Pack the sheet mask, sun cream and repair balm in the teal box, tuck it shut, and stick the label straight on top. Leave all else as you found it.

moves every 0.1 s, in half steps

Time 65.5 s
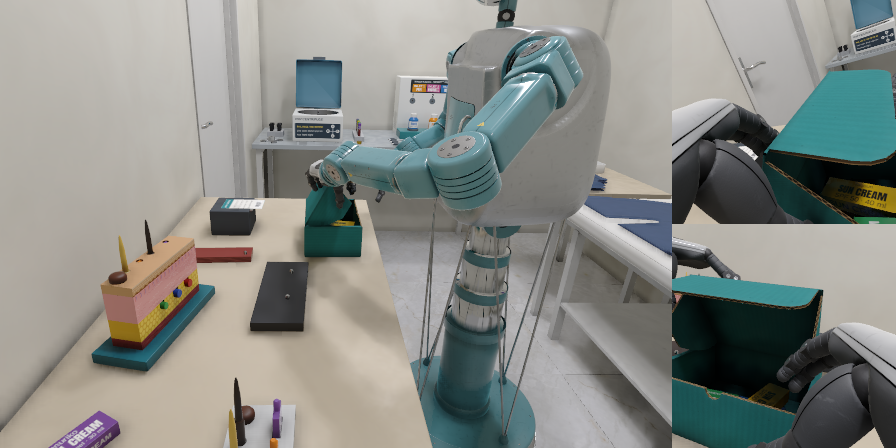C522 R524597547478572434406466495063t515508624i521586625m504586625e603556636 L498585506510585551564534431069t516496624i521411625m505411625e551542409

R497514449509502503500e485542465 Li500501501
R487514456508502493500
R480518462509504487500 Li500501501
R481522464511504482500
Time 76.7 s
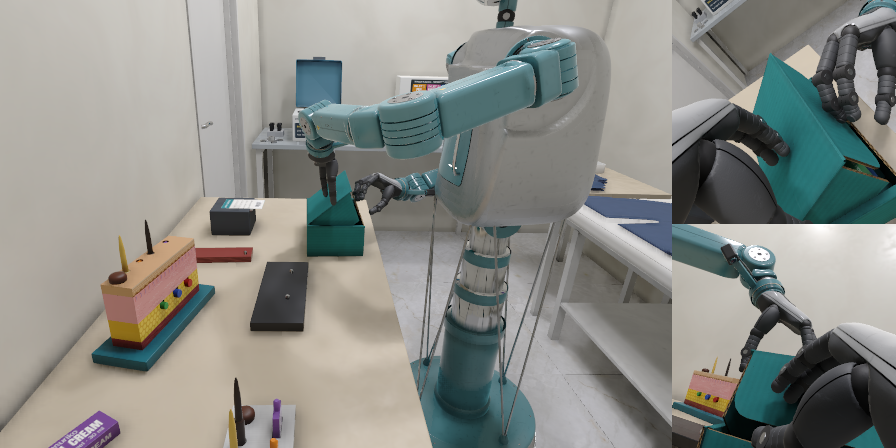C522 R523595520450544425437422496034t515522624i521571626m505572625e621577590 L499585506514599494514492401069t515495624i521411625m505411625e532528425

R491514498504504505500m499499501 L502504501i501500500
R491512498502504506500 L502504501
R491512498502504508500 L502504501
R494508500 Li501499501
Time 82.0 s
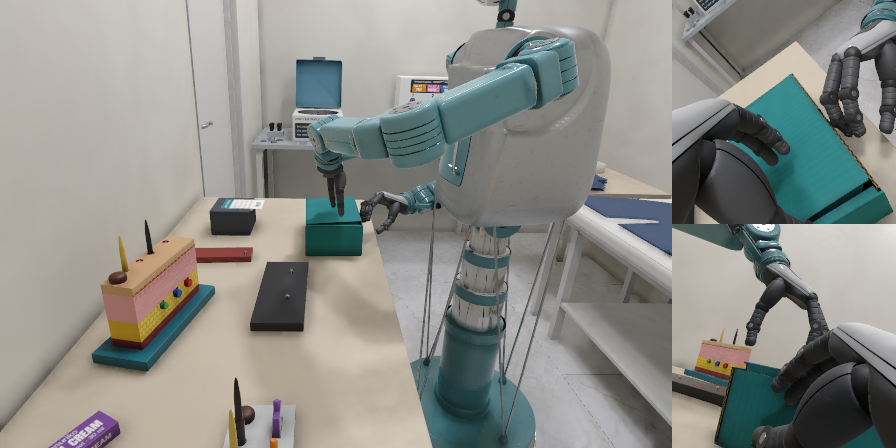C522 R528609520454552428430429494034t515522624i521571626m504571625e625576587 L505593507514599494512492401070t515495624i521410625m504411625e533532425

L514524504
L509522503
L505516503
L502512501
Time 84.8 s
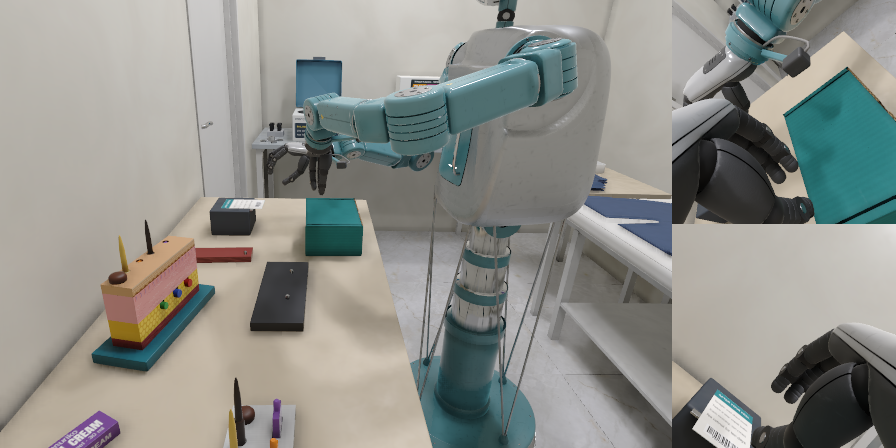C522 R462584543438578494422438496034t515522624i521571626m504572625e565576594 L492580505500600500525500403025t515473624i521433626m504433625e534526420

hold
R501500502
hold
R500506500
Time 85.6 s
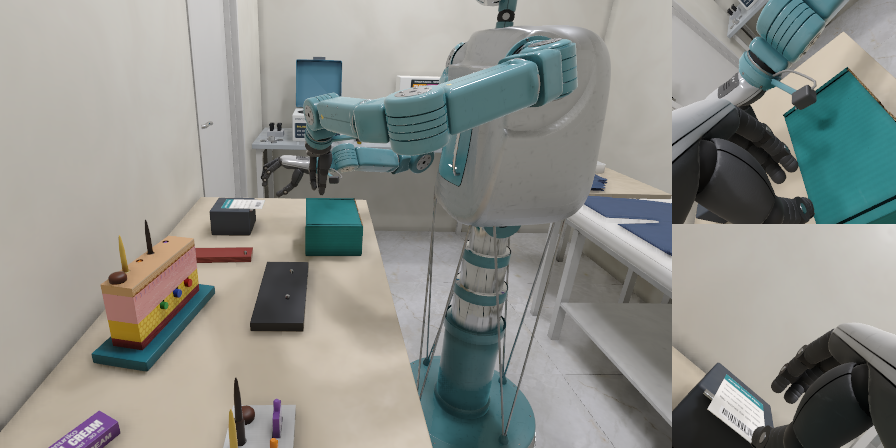C522 R457593544437577497423437497034t515522624i521571626m504572625e564577590 L492580505500600500525500403025t515473624i521433626m504433625e534526420

R487560498499500504500e497500490
R482546497499500504500e488498489
R475528499
R470514498
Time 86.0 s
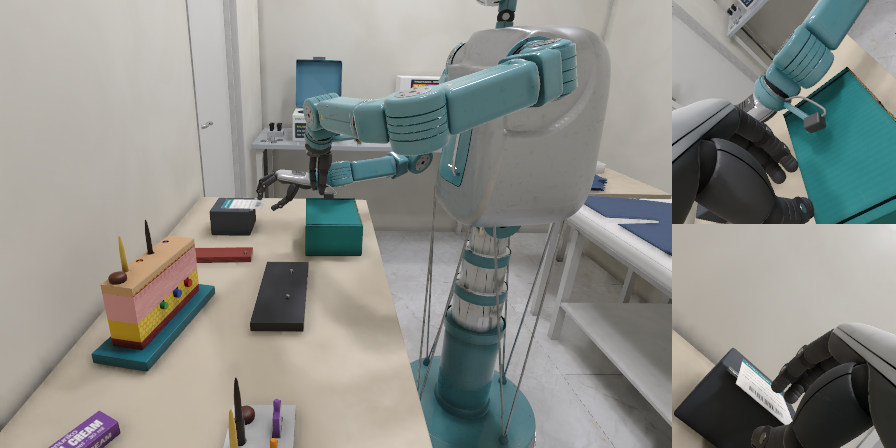C522 R452603543435576497425434497034t515522624i521571626m504572625e563577588 L492580505500600500525500403025t515473624i521433626m504433625e534526420

R466504500
R468502499
R477500501
hold
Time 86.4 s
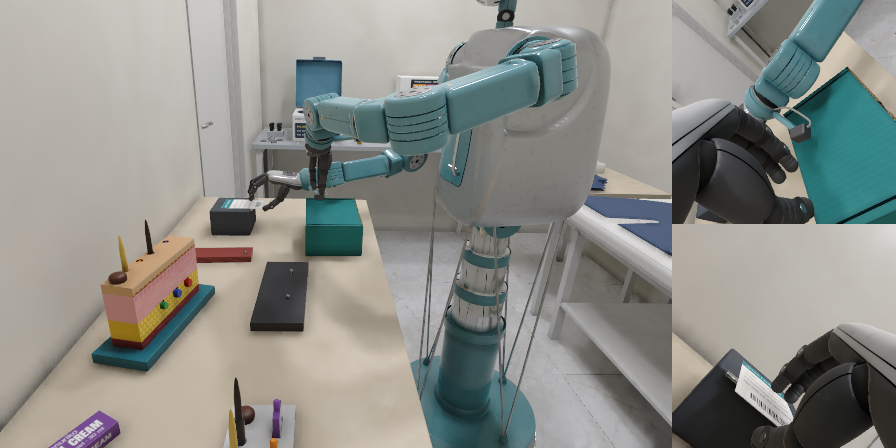C522 R447604543435576497424435497034t515522624i521571626m504572625e558575584 L492580505500600500525500403025t515473624i521433626m504433625e534526420

R500500500
hold
Rt500503500i500497500m500497500
Rt500505500i500494500m500495500
Rt500505500m500495500
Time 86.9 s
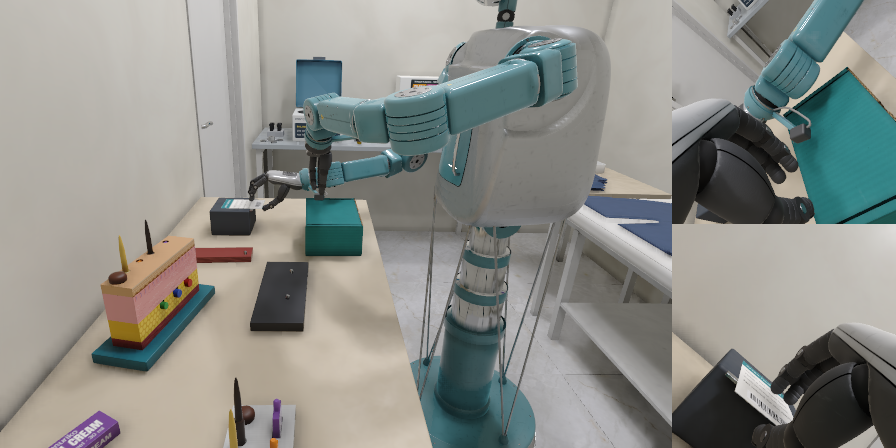C522 R447604543435576497424435497029t515525624i521569626m504569625e558575584 L492580505500600500525500403025t515473624i521433626m504433625e534526420

Rt500505500i500494500m500495500
Rt500504500i500494500m500495500
Rt500504500i500494500m500495500
Rt500504500i500494500m500495500
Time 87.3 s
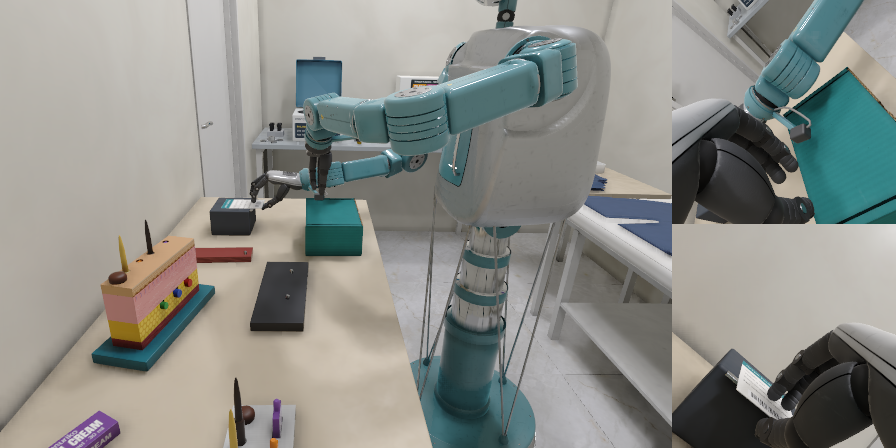C522 R447604543435576497424435497017t515530624i521561626m504563625e558575584 L492580505500600500525500403025t515473624i521433626m504433625e534526420

Rt500505500i500494500m500495500
Rt500505500i500494500m500495500
Rt500505500i500493500m500495500
Rt500506500i500498499m500495500
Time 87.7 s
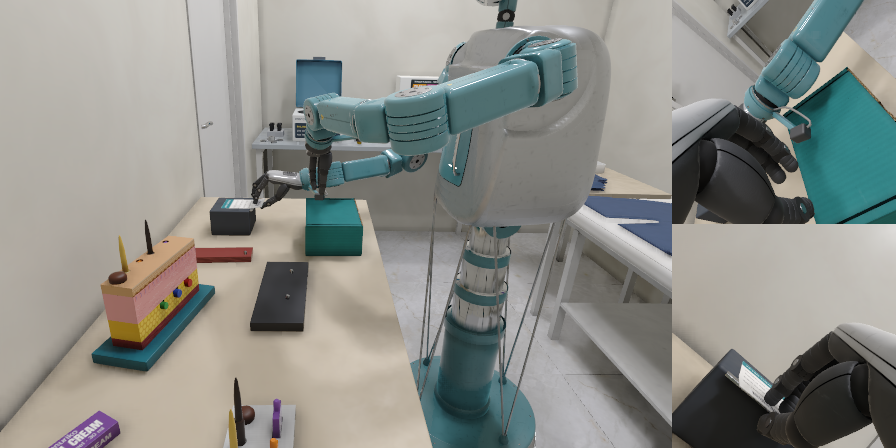C522 R447603543435576497425434497008t515534625i521556627m504557625e558575584 L492580505500600500525500403025t515473624i521433626m504433625e534526420

Rt500501500m500497500
Rt500506498i500493498m500499499
Rt501509497i499492498m500498498
R498500501i499492498
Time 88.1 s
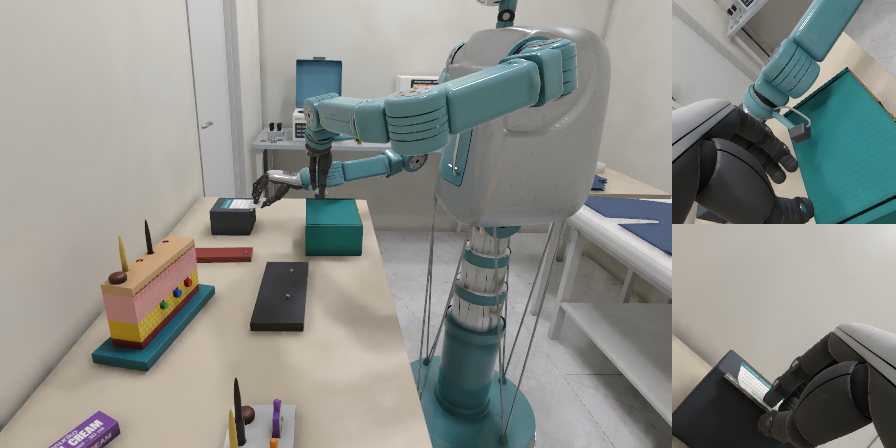C522 R447603543434575497425434497006t515535625i522554626m504556626e558575585 L492580505500600500525500403025t515473624i521433626m504433625e534526420

R498484501
R498466501501500502500i499492497
R502452499500500508500i499491497m500498500
R504440501501500516500t500506498e506500513
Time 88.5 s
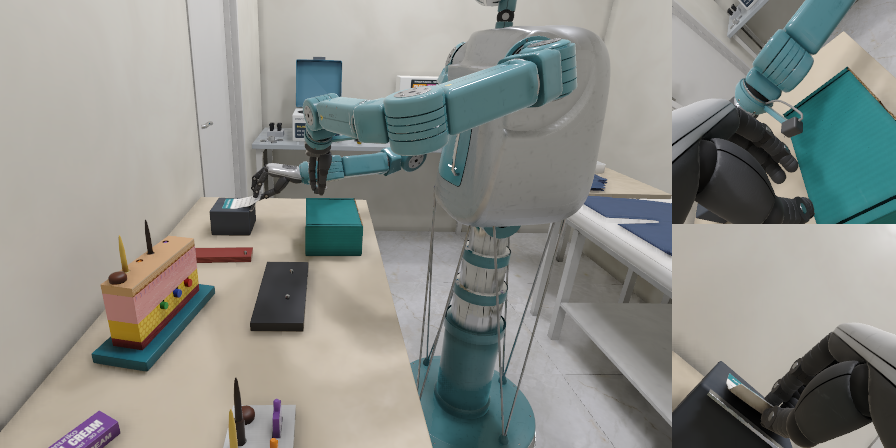C522 R446598543433574497426433497000t516539624i521551626m504554624e558575586 L492580505500600500525500403025t515473624i521433626m504433625e534526420

R504432501500500527500t500507497i500493497m500498499e504498520
R502428499498500536500t501508498m500497499e505500515
R504426499499500538500
R504430499499500538500
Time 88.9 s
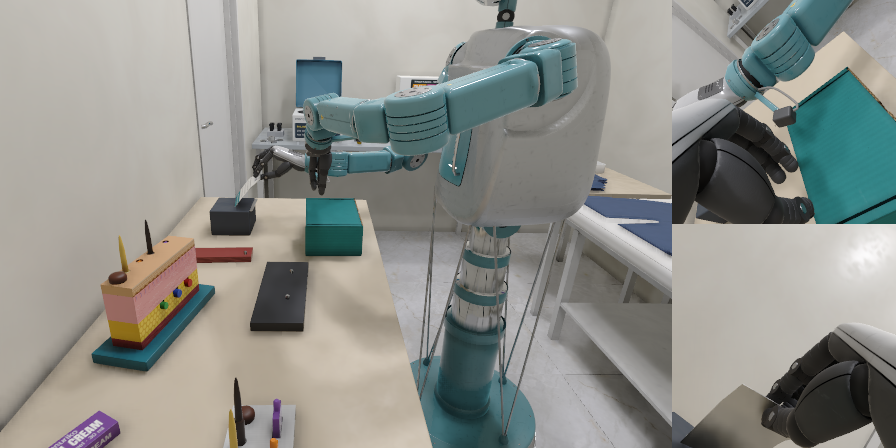C522 R447583543419559497441419498000t515539624i521550625m504554625e559575589 L492580505500600500525500403025t515473624i521433626m504433625e534526420

R501454498499500525500
hold
hold
hold
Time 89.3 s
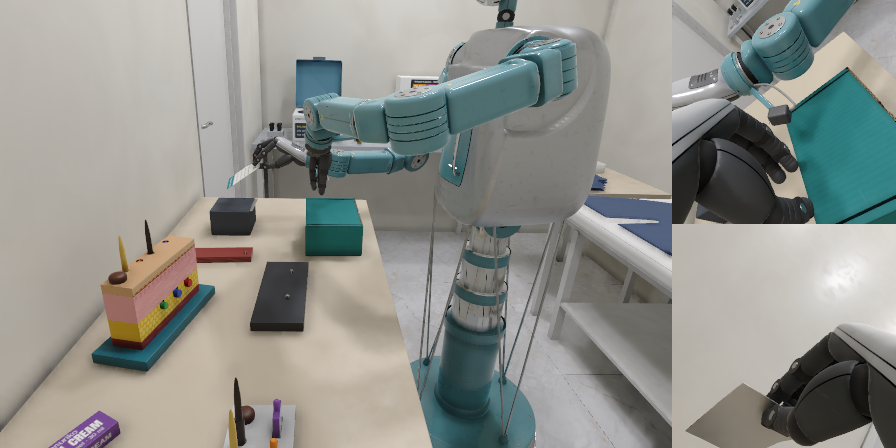C522 R447575543412547497453412498000t515540624i521550625m504554625e560575588 L492580505500600500525500403025t515473624i521433626m504433625e534526420

R545500489 L502500499
R587500476500498500500 L504500501
R608502470
R606500471500498500500e572518512
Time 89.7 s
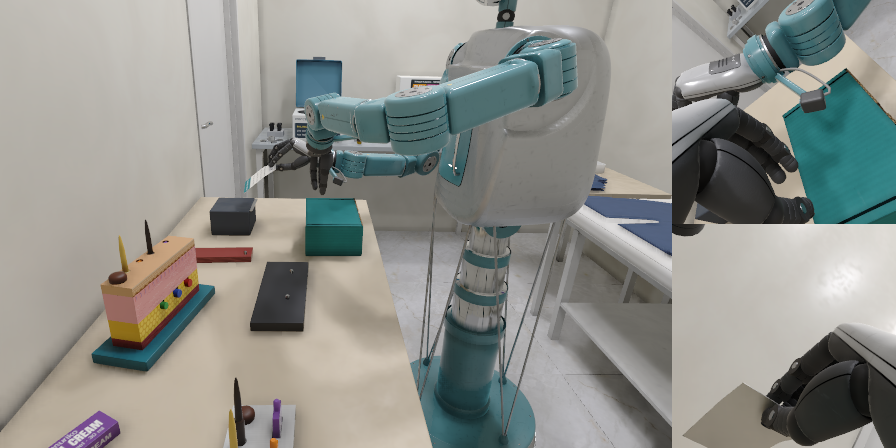C522 R462575539412547496453412498000t515540624i521550625m504554625e571579590 L493580505500600500524500403025t515473624i521433626m504433625e534526420

R604502469500498500500e570514510
R604502469t500507498m501497498e571512506
R605502469500498500500
R605500469 L500500500
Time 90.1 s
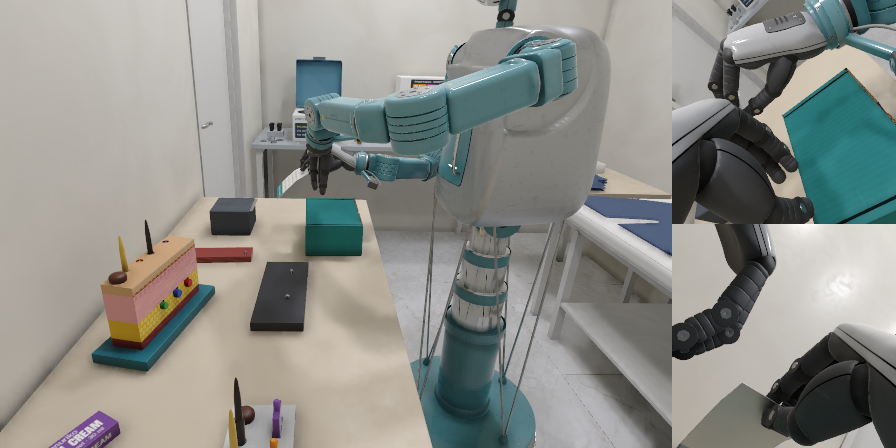C522 R484575532412547494453412497000t515540624i521550625m504553624e586582591 L493580505500600500525500403025t515473624i521433626m504433625e534526420

R606502471501498502500
R598502471
R561500482
hold
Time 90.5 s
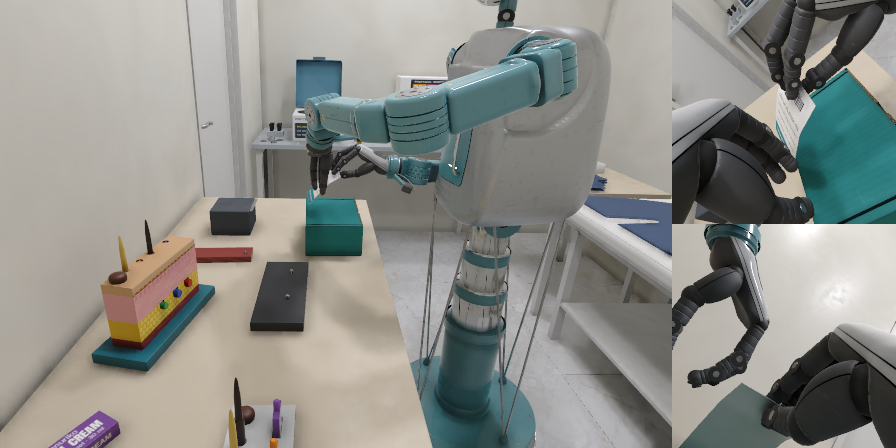C522 R503575527412547494453412497000t515540624i521550625m505553624e599582591 L493580505500600500525500403025t515473624i521433626m504433625e534526420

R500500500
hold
R500504500t500505498i499495498 L500502500
R502516499t500502499i500498499m500499499 L499508502
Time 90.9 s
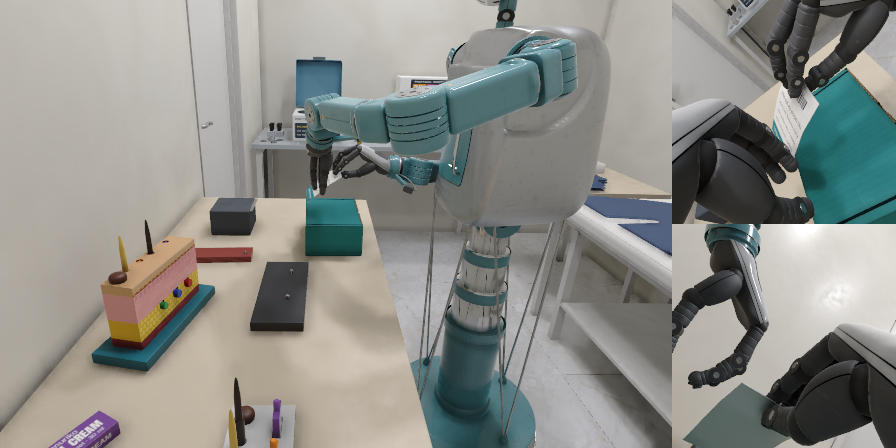C522 R503576527412547494454412497000t515540624i521550625m505553624e599582591 L493580505500600500525500403025t515473624i521433626m504433625e534526420

R504530499t500499500i500501500m500501500 L496516507
R504534501t500499500i500501500m500502500 L493518511
R506530500t500498500i500502500m500502500 L493518512
R508526500t500497500i500503500m500503500 L493518512
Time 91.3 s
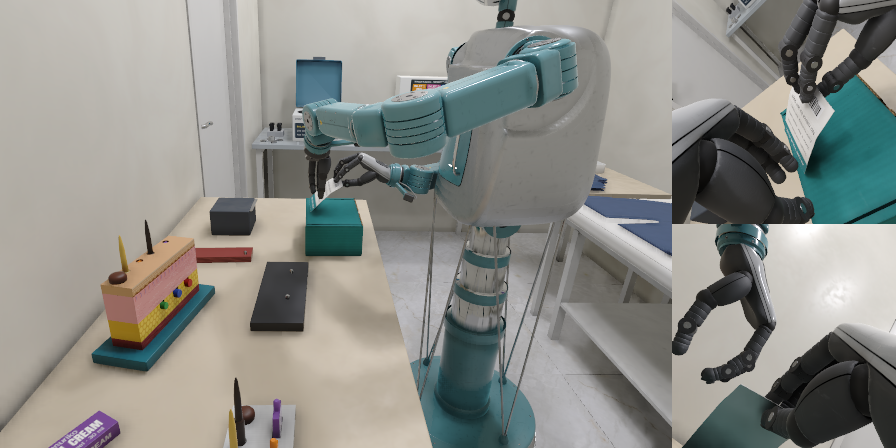C522 R504581527412546494454411497000t515538624i521551625m505555624e599582592 L492583506500600500525500403025t515473624i521433626m504433625e533528423

R511524501t500493500i500508500m500506500 L493520512
R513522502t500492500i500509500m500505501 L494522521
R515524502t500493500m500504501 L495524531
R515526502 L497526545
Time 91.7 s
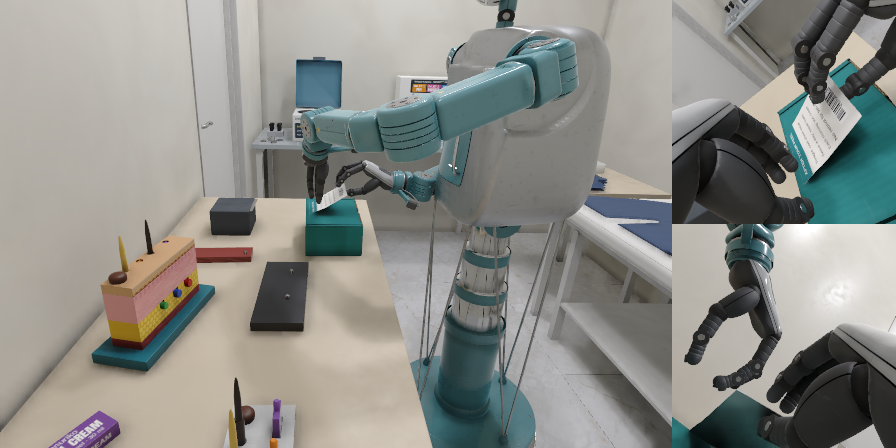C522 R506586527412546494454411497013t515531624i521559625m505560625e600581593 L490587510500600500525500403025t515473624i521433626m504433625e531530427

R515526502t500497500 L496528556
R515524502 L494528564
R513522500t500500501 L494528564
R508514500 L498518542
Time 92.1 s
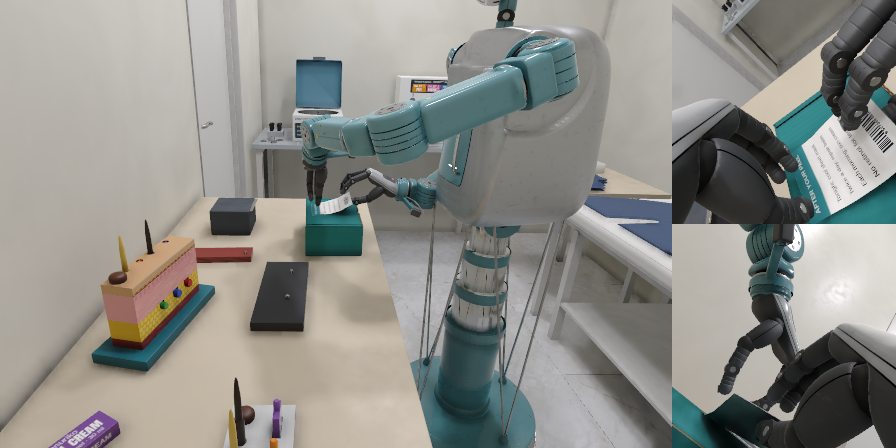C522 R510592528412546494454411497019t515528624i521561625m505561625e601581594 L489594524500600500524500403025t515473624i521433626m504433625e528534439

hold
Rt500502500
hold
Rt500502499
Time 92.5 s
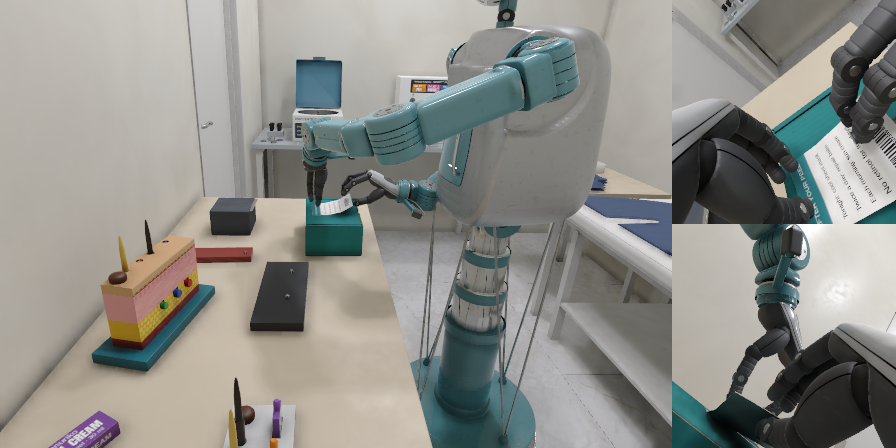C522 R510593527412547494454412497017t515529625i521561625m505561625e601581594 L489595526500600500525500403025t515473624i521433626m504433625e528535441

hold
Rt500502500
hold
hold
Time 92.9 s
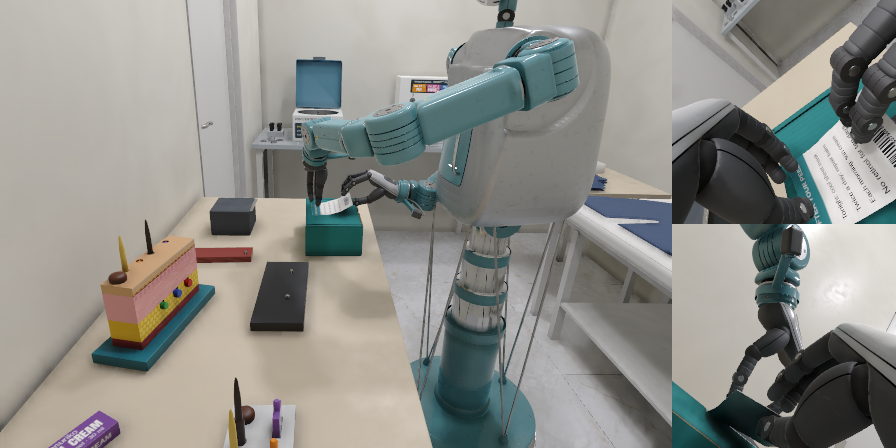C522 R510593528412547494454412497015t515531624i521561625m505561625e601581594 L489595526500600500525500403025t515473624i521433626m504433625e528535441

R498496501
R499492502
R499492502498500499500t500499500
R501496502493500498500
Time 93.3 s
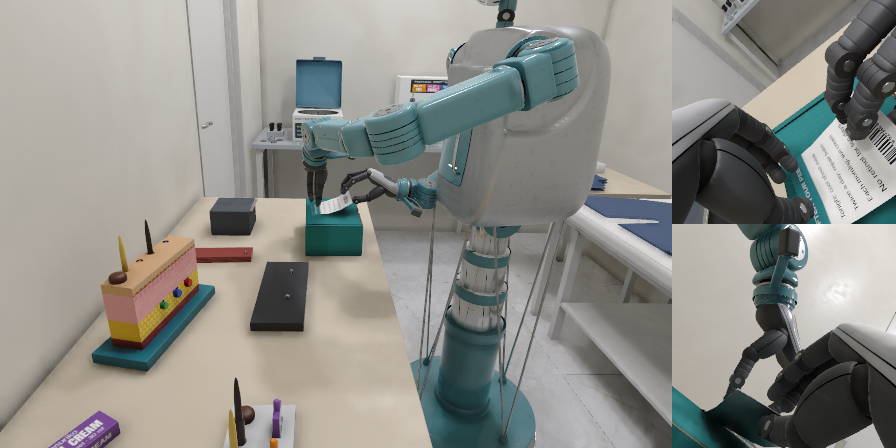C522 R510591528412547493453412497014t515532625i521561625m505561625e601581594 L489595526500600500525500403025t515473624i521433626m504433625e528535441

R501500502491502498500
R501504502492504500500
R501506502489504499500
R501508502487504500500
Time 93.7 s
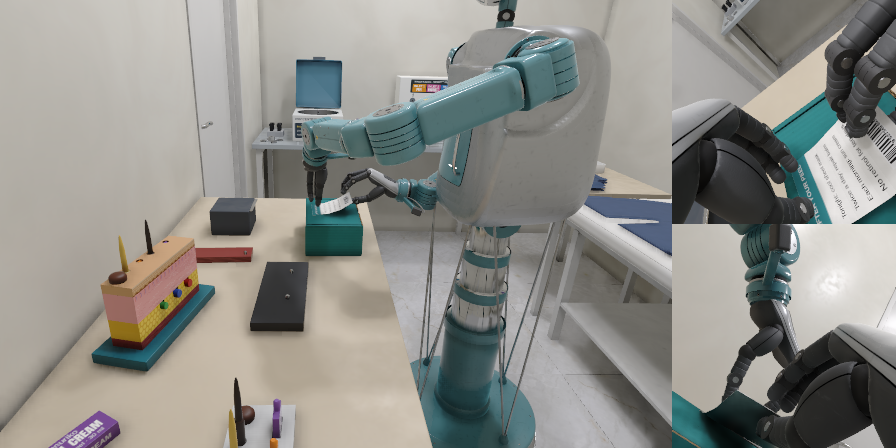C522 R510592528412547492453412503015t515531625i521561625m505561625e602581594 L489595526500600500525500403025t515473624i521433626m504433625e528535441

hold
hold
hold
R499500498 L506506500
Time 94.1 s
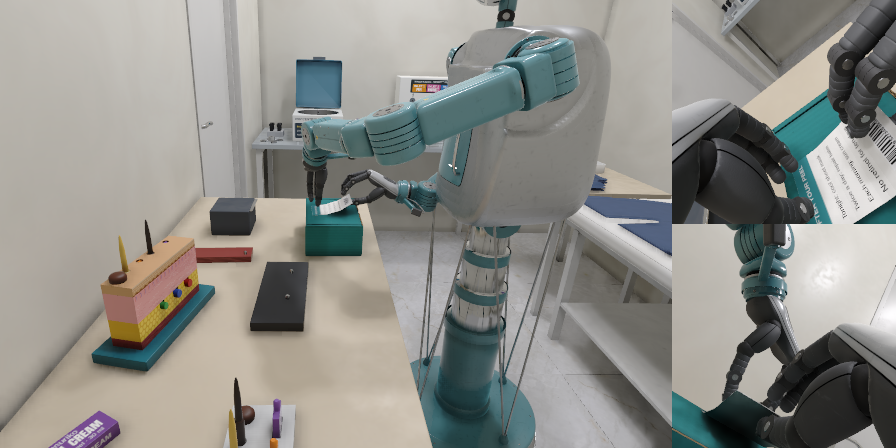C522 R510593528412547491453412508015t515531625i521561625m505561625e602581593 L489595526500600500525500403025t515473624i521433626m504433625e528535441

R499500498500502500500 L513512500e501500496
R499500496 L510518499
R501500496500504500500 L502520499
Rt500500499 L500524500
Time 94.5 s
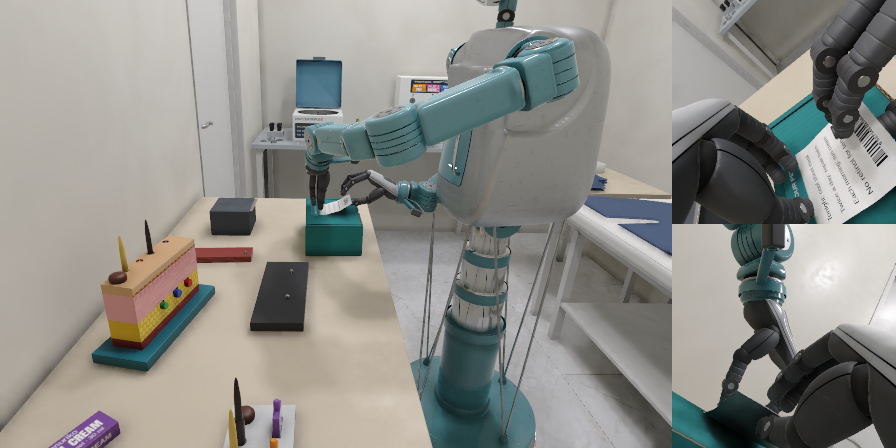C522 R510593528412547492453412508015t515531625i521561625m505561625e602582591 L491597526500600500525500403025t515473624i521433626m504433625e529536441

R500500500 L500522500
R498502501499500498500 L502514499
R496504501500500494500 Lm500499500
R492506500500500492500
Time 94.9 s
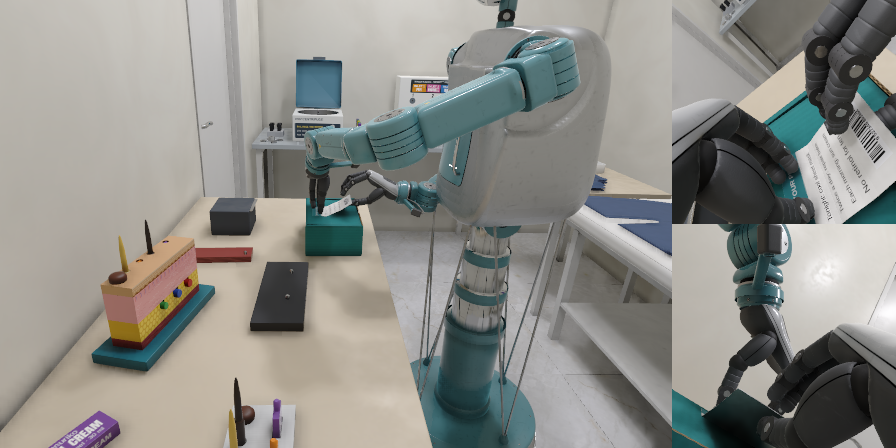C522 R510593528413548493451413509015t515531624i521561625m505561625e602582591 L491600526500600500525500403025t515474624i521433625m504433625e529537441

R485508500501500489500
R481506499501500489500t499500500 Lt499500500
R479504498500500492500t499500501
R479504498
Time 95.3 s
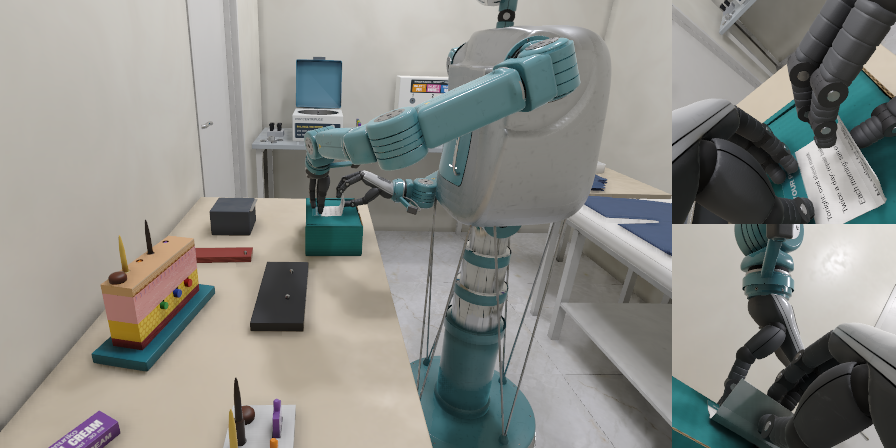C522 R507594527416554493445417509013t515534623i521561625m505561625e601582589 L491600526500600500525500403025t515474624i521433625m504433625e529537441

R479504500501500498500t499497501
R479504500501500498500t500496501 L499508498m499498501
R481502499t500496501m499499500 Li501499500
hold
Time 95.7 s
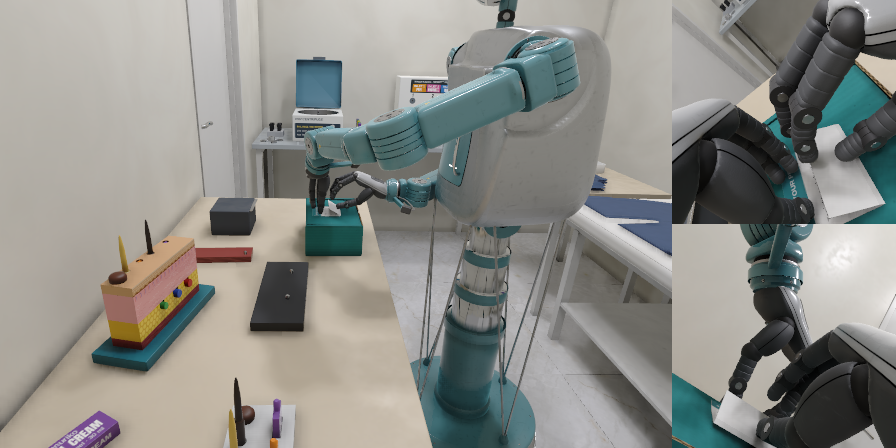C522 R503595527417555494444417508017t515529625i521561625m504562625e599583588 L491600526500600500525500403025t515474624i521433625m504433625e529537441

R496496499
R498486501499500504500t500502500 Lm500498501
R500474500499500511500
R504464501500500513500t500502500
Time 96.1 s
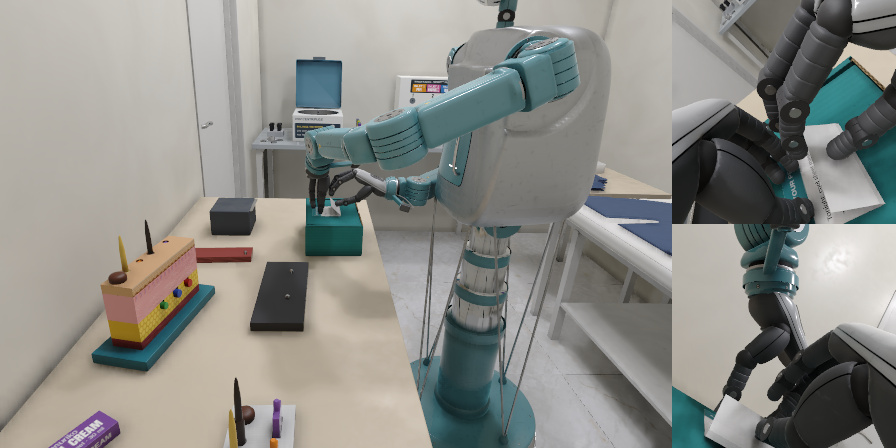C522 R502592527415553493447416509017t515529625i521561625m504562625e598583588 L491600526500600500525500403026t515474624i522433625m504433625e529537441

R506458500500500513500 Li499499500
R504472501498500509500
R500490500t500502500 Lt499499500i499500500
hold
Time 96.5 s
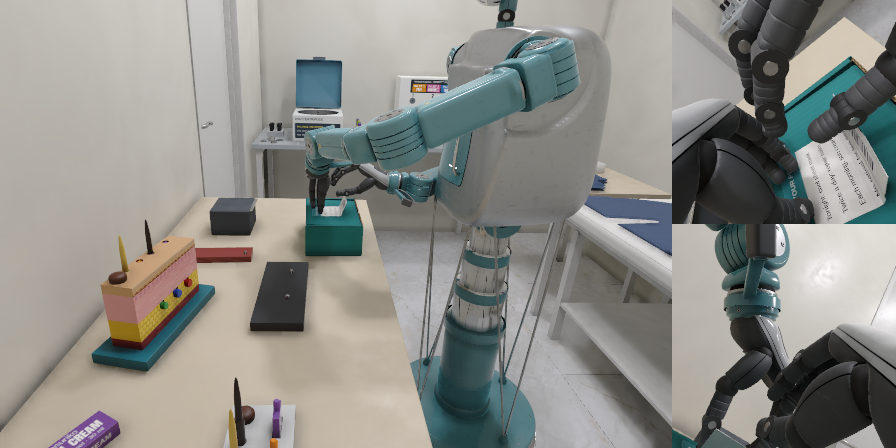C522 R503586527412547493452413509016t515531625i521561625m504562625e599582589 L491600526500600500525500403026t515474624i521432625m504433625e529537441

Lm501497501
hold
hold
hold
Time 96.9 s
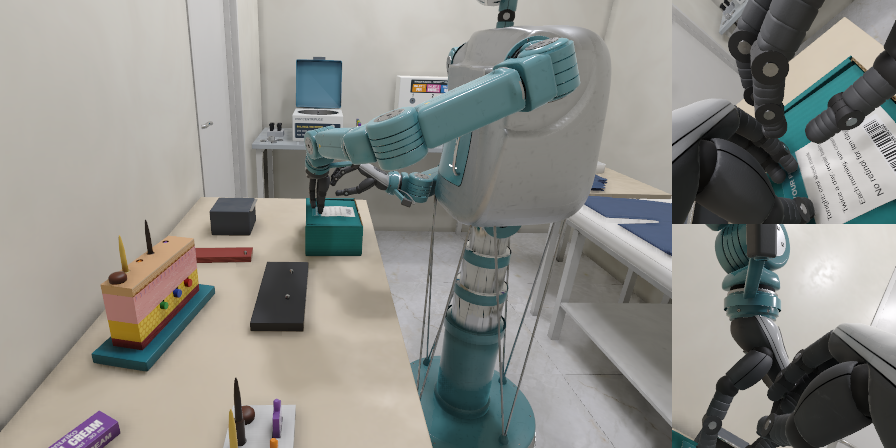C522 R503586527412547493453412509014t515532625i521561625m504562625e598582589 L491600526500600500525500403026t515474624i521432625m505433625e529537441

R498502501 Li501500500
hold
Li501501500m500498501
R498500501 Lt498500500
hold
R502496520t500495500i500505501m501505500 L500502500i499500500m499498502
R510490555t500490500i500510501m500510500 L499490498
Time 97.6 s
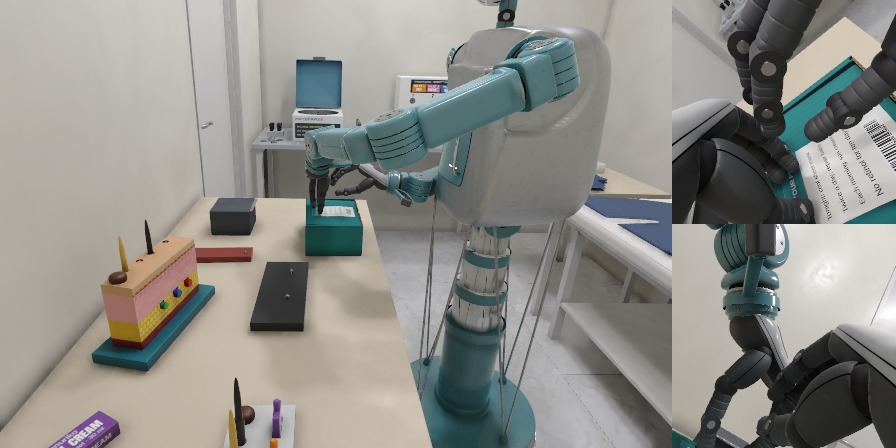C522 R503586528412547493453412509015t515532625i521562625m504562625e599582590 L491600526500600500525500403025t515473624i522433625m505433625e529537441

R516484581t500485499i500515500m500515500 L513484494
R518482589t500483500i500517500m500516500 L536486487t501500500m500499500
R517482591t500486500i500513500m500513500 L541500484m500501499
R517482591t500492500e516458587 L526518490
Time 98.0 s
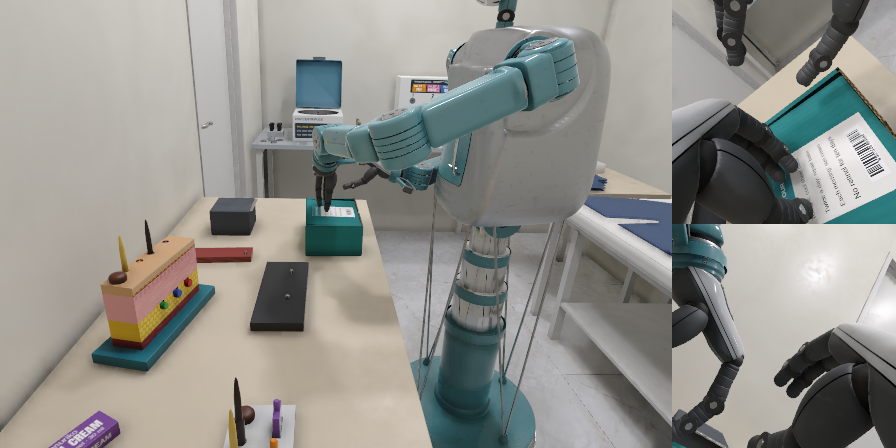C522 R507582547412547493452413509053t515513625i521581626m504581626e604577607 L496598523500600500525500403026t514474624i521433625m504431626e530536436

R517482591 L508522498m500501499
R517484591 L500512500m500501499
R512488569 L499498498
R505494532 L499486498
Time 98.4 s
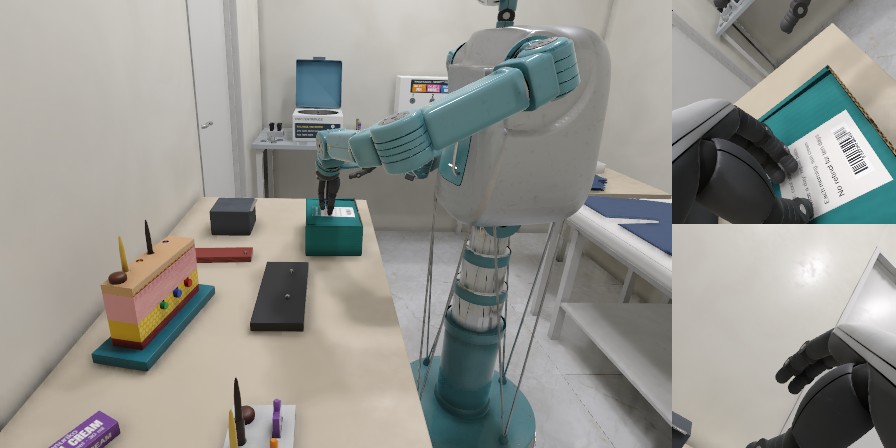C522 R510579563412547492452413509059t515510625i521584626m504584625e607566624 L497600523500600500525500403025t515474624i521433625m504433625e531537436

L516480506
L549488519
R500500500 L557504523e502506499
L536520516e503510503
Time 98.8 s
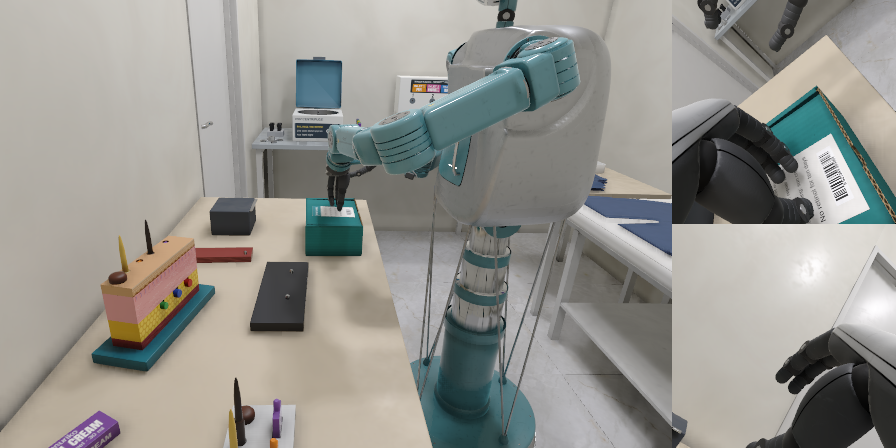C522 R510579565412547493452412509059t515510625i521584626m504584625e607566625 L505598526500600500525500403025t515474624i521433625m504433625e531537435

L512522505
L502512501
L500496500
L500484500
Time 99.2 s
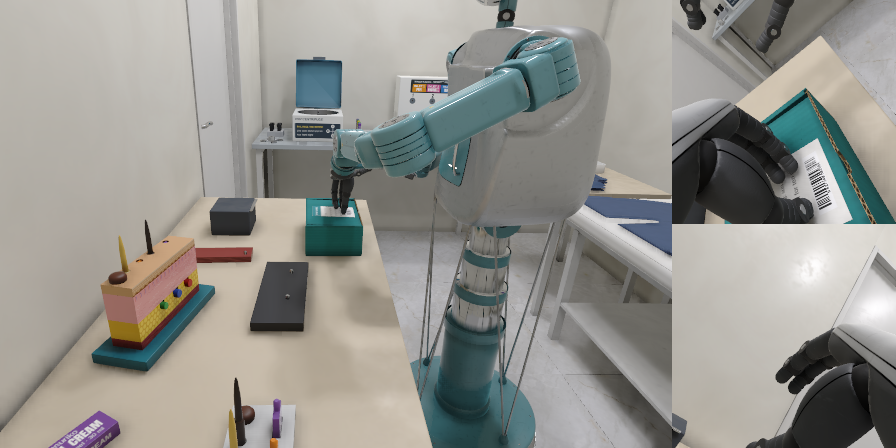C522 R510579565412547493453412509059t515510625i521584626m504584625e607566625 L507600527500600500525500403025t515474624i521433625m504433625e531538436

L507480494
L523488485
L526504482
L517520489
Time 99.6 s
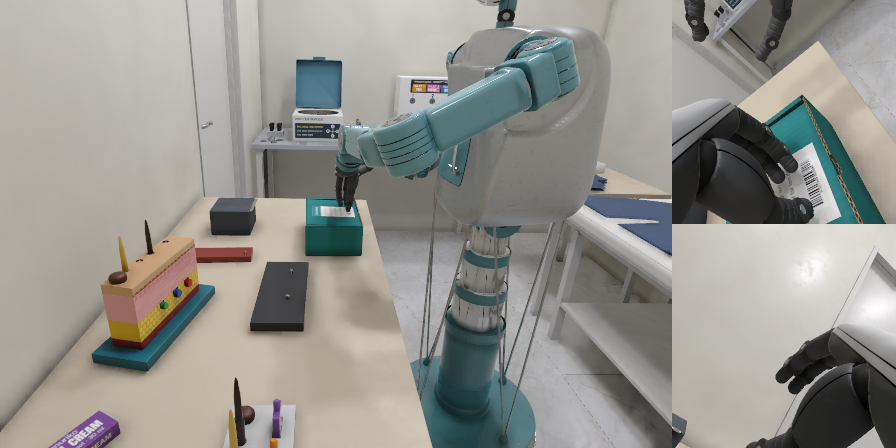C522 R510579565412547493453412509059t515510625i521584626m504584625e607566625 L510598525500600500525500403025t515474624i521433625m504433625e532538432

L505522496
L500512500
hold
hold
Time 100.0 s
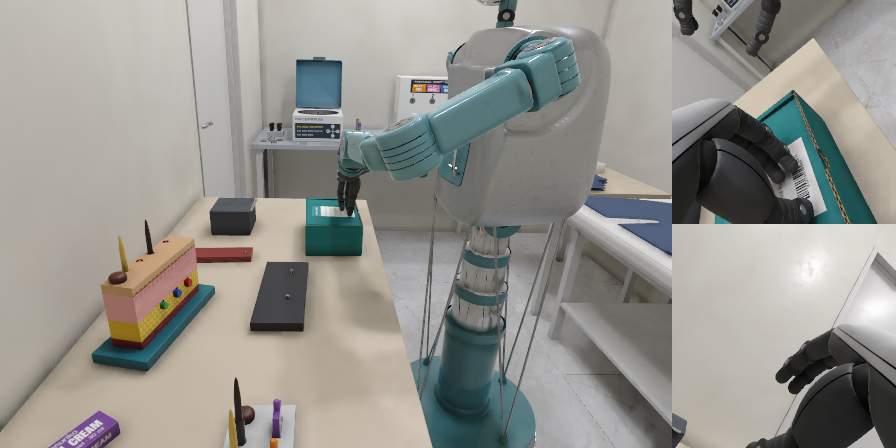C522 R510579565412547493453412509059t515510625i521584626m504584625e607566625 L511600524500600500525500403026t515474624i521433625m504433625e533539432

R500500500 L501478498t501506500i500493500m500493500
L503452491t501514500i501486500m501486501
L508438477t500517500i500483500m500483500
L514442462t500511500i500489500m500489500
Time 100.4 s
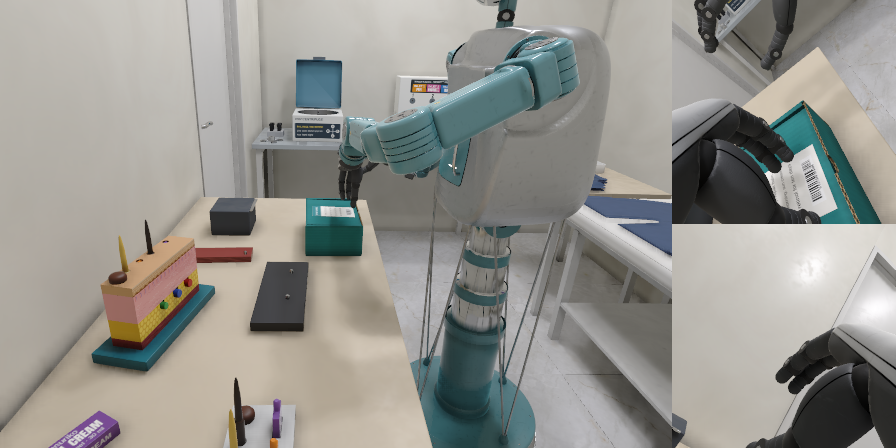C522 R510579565412547493453412509059t515510625i521584626m504584625e607566625 L512593522500600500525500403050t515486625i521420625m504420626e533535429

L519444451
L521444444i500499500m500499500e518460442
L522446441e522458441
L522446441
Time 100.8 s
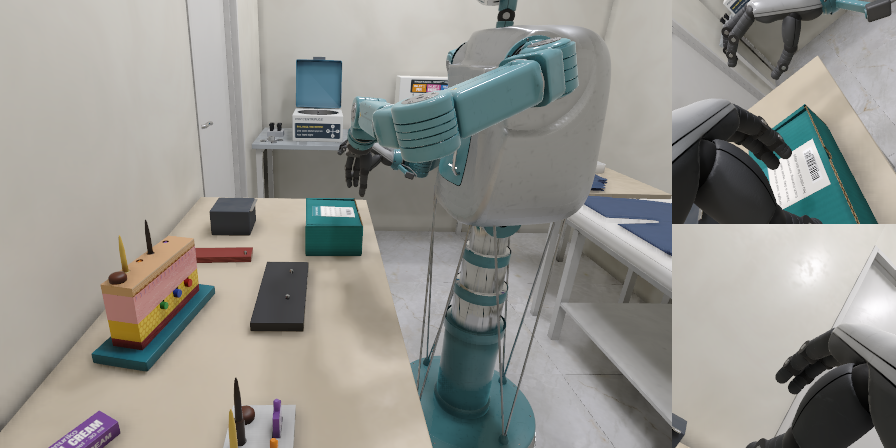C522 R510579565412547493453412509059t515510625i521584626m504584625e607566625 L517579509500600500525500403060t515491624i521416625m504415625e537527417

L522446441
L521450444
L514470464
L505488488
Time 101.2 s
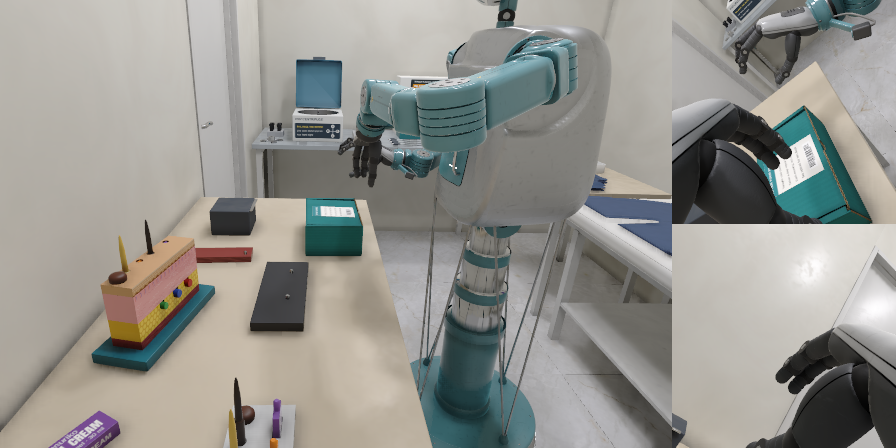C522 R510578565412547493453412509059t515510625i521584626m504584625e607566625 L520571500500600500525500403060t515491624i521416625m504415625e543521406

hold
hold
hold
hold
L491524526t500494500i500505500m500506500
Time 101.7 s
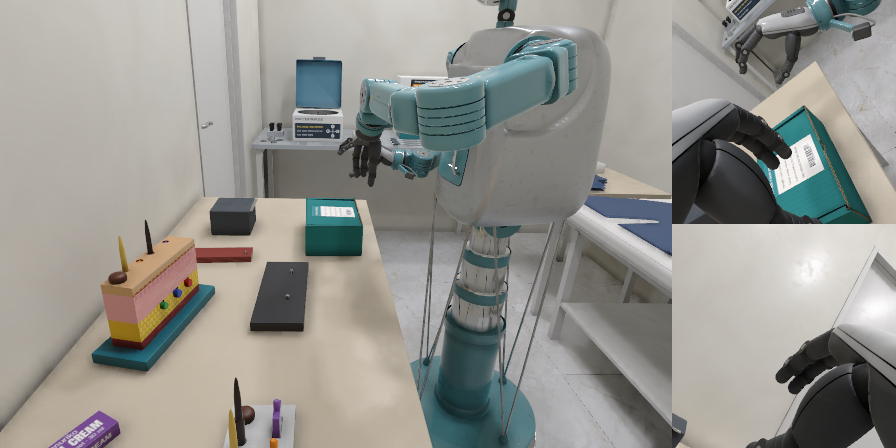C522 R510578565412547493453412509059t515510625i521584626m504584625e607566625 L520571500500600500525500403060t515491624i521416625m504415625e543521407

L482548551t500489500i500511500m500511500
L477558563t500488500i500512500m500512500
L477556561t500489500i500512500m500512500
L478556561t500499500i500502500m500501500
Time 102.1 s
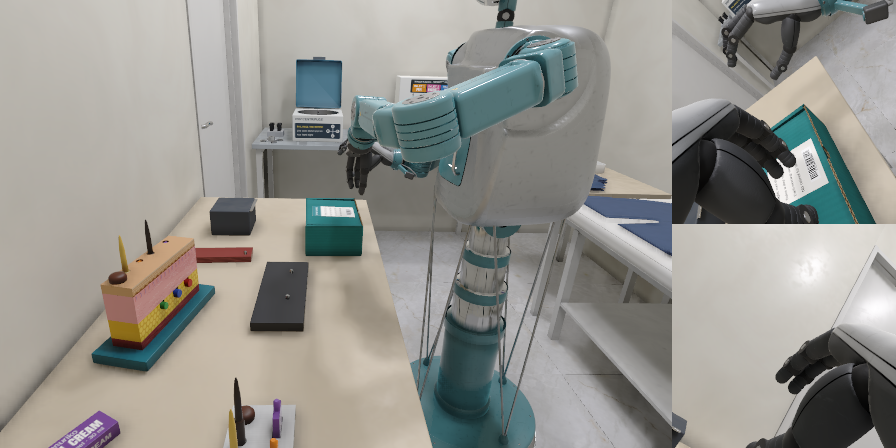C522 R510579565412547493452413509059t515510625i521584626m504584625e607566624 L516582511501600500524500403035t515478625i521428626m504428625e536528418

L478554561t500494499i500505499m500502499
L482550553t500498500i500503500m500503500e481526554
L486546544t500498500i500503500m500502500
L490538530t500492498i500506499m500504499
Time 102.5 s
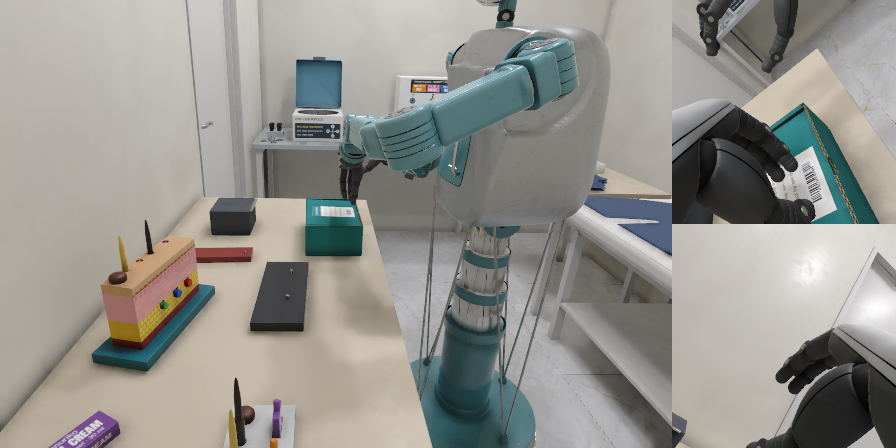C522 R510579565412547493452413509059t515510625i521584626m504584625e607566625 L512591522501600500524499403028t516475624i521432625m504431625e532535429

L496534520t500499500i500501500m500501500
L500530513t500494499i500503499m500502500
L499526511t500503501i500497501m500500501
L500522506
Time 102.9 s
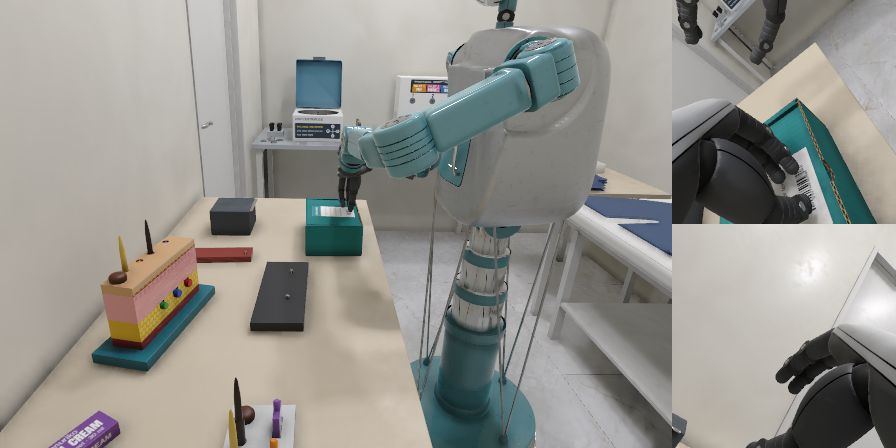C522 R510579565412547493452412509059t515510625i521584626m504584625e607566625 L511599526500600500525500403021t516471624i521435625m504433625e532539434

L501516502
L500508500
Lm500499500
hold
Li500499500
hold
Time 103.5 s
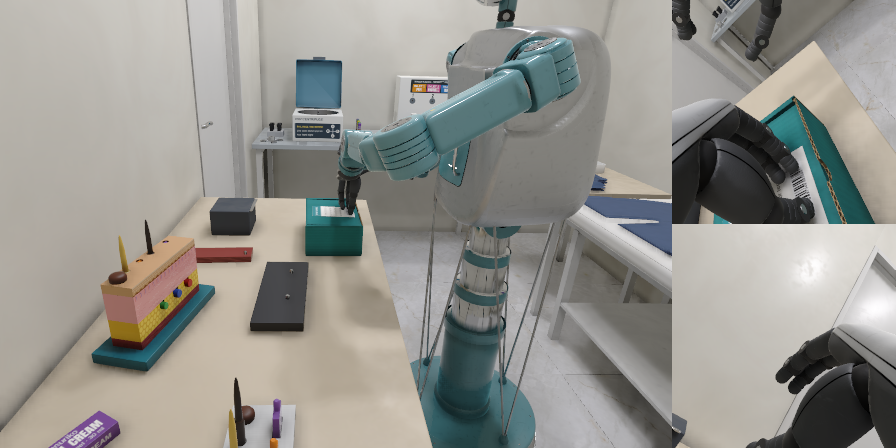C522 R510579565412547493453412509059t515510625i521584626m504584625e607566625 L511601527500600500525500403025t515474624i521433625m504433625e532540434

Lt499500500
L501502498t499503500i500496500m500496501
L502480493t499510500i500489500m500489501
L503456489t500517500i500482499m500482500
L508440477t500515500i500486500m500485500
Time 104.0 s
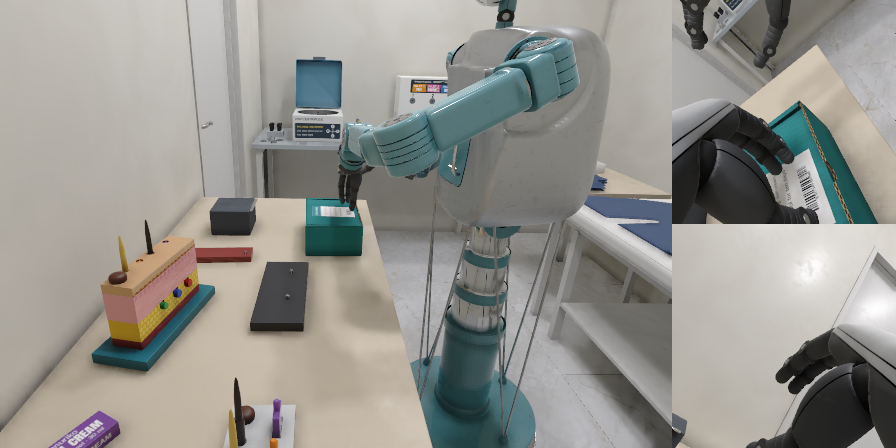C522 R510579565412547493453412509059t515510625i521584626m504584625e607566625 L511595525500600500525500403051t515486624i521419625m504419626e532537432

L514440464t500508500i500493500m500493500
L519444451t500503500
L521446444
L522444439e522458439
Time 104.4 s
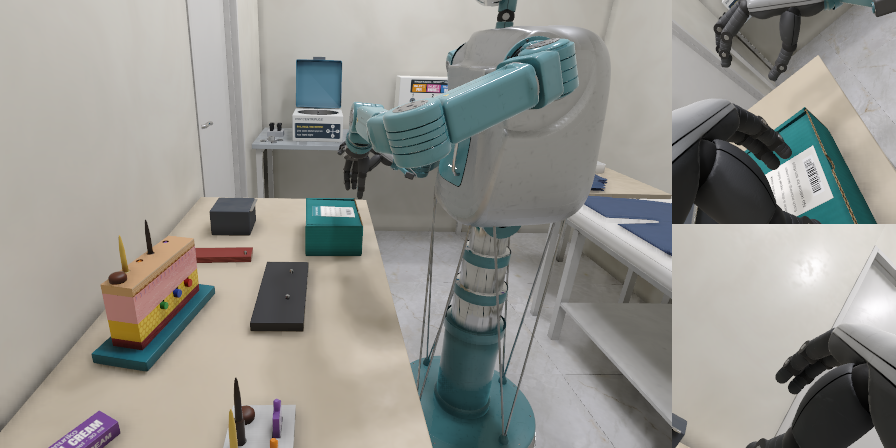C522 R510579565412547493453412509059t515510625i521584626m504584625e607566625 L516583514500600500525500403060t515491624i521415625m504415626e534531422

L522446439e524456441
L522446441
L521450446
L513468465
